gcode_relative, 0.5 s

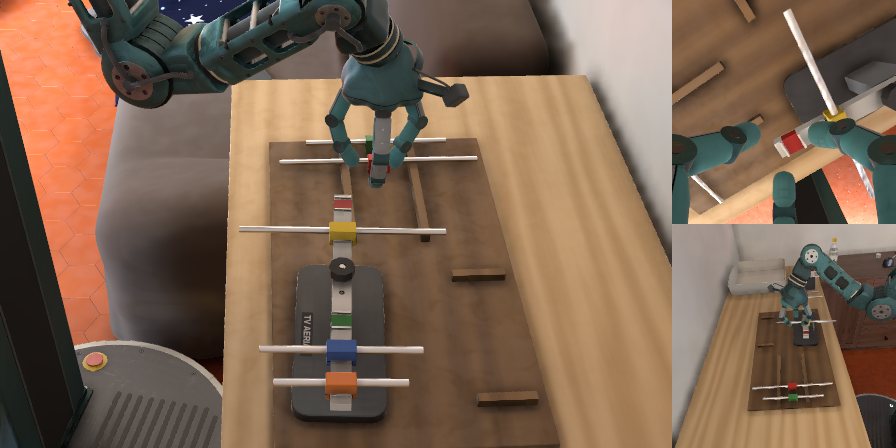R 481 -19 179, -1 -11 -99, -73 -68 8, 42, tips 0 -29 152, 26 15 152, -25 15 152. Camera 596 -924 916, -13 72 -68, 98 20 2

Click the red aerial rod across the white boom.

G91 G1 X-9.7 Y111.3 Z-35.7 A-0.4 B-0.8 C1.5 S42.0
